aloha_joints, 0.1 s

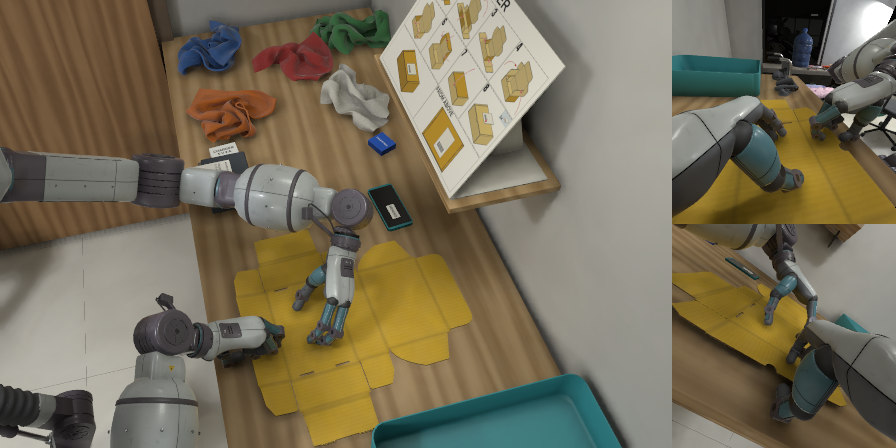R joints 54 35 -61 131 -2 -91 65, 557 -28 3, 18 0 -98, 98 2 18, 25, tips 24 27 132, 25 90 135, 8 54 93. L joints 75 22 -48 69 103 -92 -39, 680 12 23, -60 -16 -78, -11 99 -12, 71, tips 29 -14 153, 30 -105 154, 8 -106 153. Torso joints 443. Base. Camera 549 -699 1239, 16 61 -78, 96 -26 0
[1.314, 0.382, -0.841, 1.200, 1.796, -1.599, -0.683, 0.60, 0.029, -0.014, 0.153, 0.030, -0.105, 0.154, 0.008, -0.106, 0.153, 0.935, 0.607, -1.064, 2.295, -0.038, -1.591, 1.142, 0.21, 0.024, 0.027, 0.132, 0.025, 0.090, 0.135, 0.008, 0.054, 0.093, 0.443, 0.000, 0.000, 0.000]

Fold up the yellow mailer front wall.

[1.296, 0.380, -0.845, 1.192, 1.791, -1.590, -0.698, 0.63, 0.021, -0.011, 0.153, 0.030, -0.105, 0.154, 0.006, -0.105, 0.154, 0.946, 0.605, -1.054, 2.271, -0.022, -1.571, 1.131, 0.25, 0.024, 0.023, 0.134, 0.025, 0.091, 0.136, 0.008, 0.055, 0.094, 0.442, 0.000, 0.000, 0.000]
